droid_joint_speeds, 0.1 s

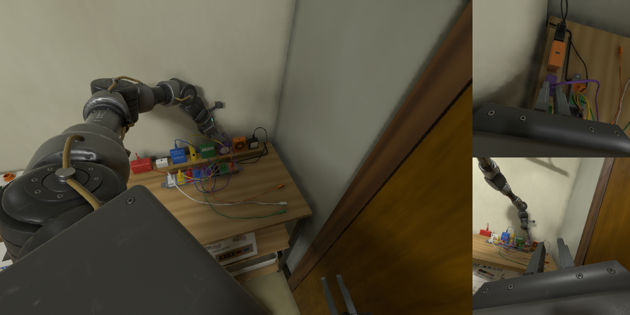R joints -8 25 -42 105 -6 32 -19, 360 -25 168, 50 78 38, 62 -63 48, 25. L joints 68 65 -87 61 -46 17 58, 584 583 121, 42 -26 -87, -52 -85 0, 10. Torso joints 813. Base. Head 43 46. Camera 109 55 730, 51 47 -72, 68 -74 0

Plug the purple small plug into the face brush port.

[0.00, 0.00, 0.00, 0.00, 0.00, 0.00, 0.00, 0.77, -0.11, 0.02, 0.06, 0.08, 0.15, -0.14, 0.09, 1.00, 0.000, 0.000, 0.000, 0.00, 0.00, 0.00]
